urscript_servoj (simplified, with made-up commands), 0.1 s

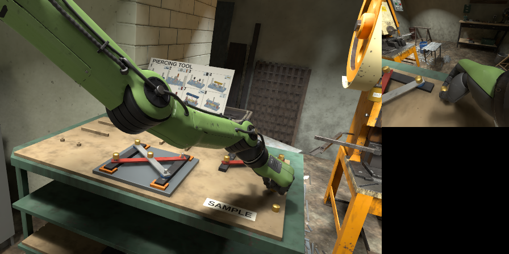R joints 23 38 41 -36 95, 530 -635 32, 50 -2 -87, -3 -100 1, 5, tips 15 32 124, 16 59 126, 7 44 67, -10 41 59. Torso joints 839. Base. Camera -205 -603 427, 90 28 -34, 34 -94 10
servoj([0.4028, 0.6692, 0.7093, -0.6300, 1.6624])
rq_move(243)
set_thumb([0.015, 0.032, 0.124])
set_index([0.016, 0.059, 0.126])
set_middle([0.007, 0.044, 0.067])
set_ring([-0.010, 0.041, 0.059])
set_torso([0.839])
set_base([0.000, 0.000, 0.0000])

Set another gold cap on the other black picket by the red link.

servoj([0.3523, 0.6935, 0.8453, -0.7300, 1.6973])
rq_move(255)
set_thumb([0.016, 0.037, 0.123])
set_index([0.017, 0.054, 0.124])
set_middle([0.007, 0.044, 0.065])
set_ring([-0.010, 0.041, 0.058])
set_base([0.000, 0.000, 0.0003])
